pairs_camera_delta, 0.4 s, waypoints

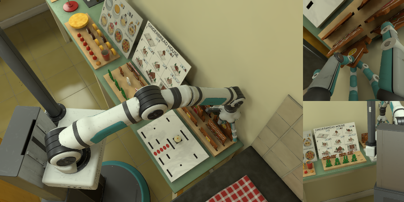R 377 100 1332, 11 47 87, 84 -52 18, 5, tips 0 -10 144, 99 -32 140, 7 9 144, -7 9 145, -101 -33 139. Base. Camera 1370, -6 -50 -86

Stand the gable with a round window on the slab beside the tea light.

position x=-9 y=-37 z=-64 rotation rx=+0.0 ry=-0.1 rz=+0.1 grip=-5 thumb thumb_x=+0 thumb_y=+8 thumb_z=-5 index index_x=-8 index_y=+2 index_z=+5 middle middle_x=-5 middle_y=-6 middle_z=-4 ring ring_x=+5 ring_y=-6 ring_z=-4 little little_x=+3 little_y=+1 little_z=+2 | base forward=+0 left=+0 turn_left=+0.0
